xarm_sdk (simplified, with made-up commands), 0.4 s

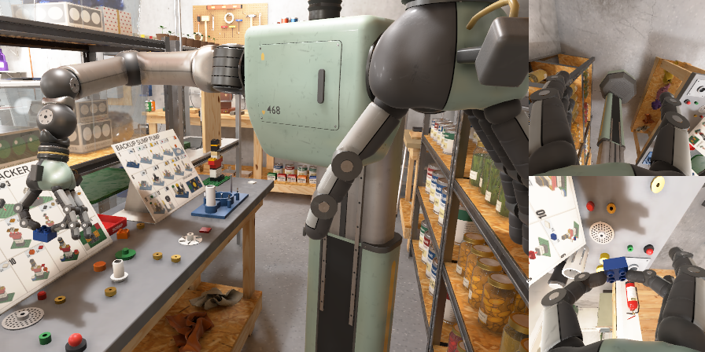R 491 -365 181, 28 22 -93, -62 79 0, 25, tips 0 -23 129, 23 79 144, 0 20 131, -23 79 144. L 465 387 397, 0 -1 -100, 54 -84 0, 126, tips 0 76 145, 23 -74 147, 0 -74 147, -23 -74 147. Base. Camera 735 485 502, -70 -66 -25, -69 73 1
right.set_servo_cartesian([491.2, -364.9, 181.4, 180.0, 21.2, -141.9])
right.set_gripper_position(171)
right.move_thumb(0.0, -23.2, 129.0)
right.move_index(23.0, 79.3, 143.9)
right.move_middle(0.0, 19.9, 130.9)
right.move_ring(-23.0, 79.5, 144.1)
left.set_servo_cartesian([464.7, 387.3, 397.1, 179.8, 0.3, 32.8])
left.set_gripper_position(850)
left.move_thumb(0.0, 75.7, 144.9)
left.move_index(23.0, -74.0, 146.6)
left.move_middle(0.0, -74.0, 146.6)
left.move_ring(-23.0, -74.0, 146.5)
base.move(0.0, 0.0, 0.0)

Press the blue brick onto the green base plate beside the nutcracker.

right.set_servo_cartesian([490.8, -364.4, 181.8, 180.0, 21.2, -141.9])
right.set_gripper_position(73)
right.move_thumb(0.0, -19.1, 127.1)
right.move_index(23.0, 79.4, 143.9)
right.move_middle(0.0, 12.8, 127.8)
right.move_ring(-23.0, 79.6, 144.0)
left.set_servo_cartesian([464.3, 388.0, 397.1, 179.8, 0.3, 32.8])
base.move(-17.5, -18.8, -4.9)
